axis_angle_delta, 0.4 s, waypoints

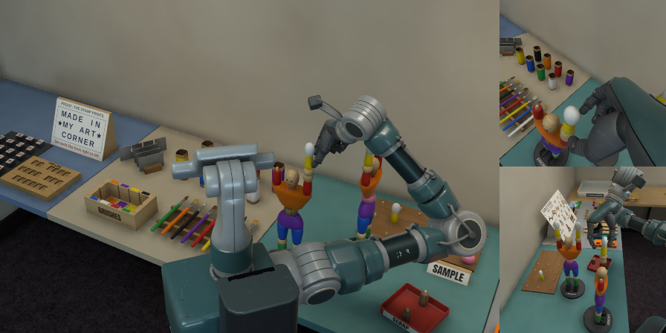R 364 -308 388, 19 37 -91, 89 -46 0, 21, tips 15 22 124, 15 73 125, 6 43 74, -10 40 66, -21 39 60. Base. Camera -730 219 1187, 78 -26 -57, -32 -95 -1

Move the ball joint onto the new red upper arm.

position: 0.1 0.4 -1.2; rotation: 0.32 0.06 -0.94 0.5; gripper: 2.1; thumb: 0.0 0.0 0.0; index: 0.0 -0.1 0.0; middle: 0.0 0.0 -0.1; ring: 0.0 0.0 0.0; little: 0.0 0.0 0.0
base: 0.0 0.0 0.0
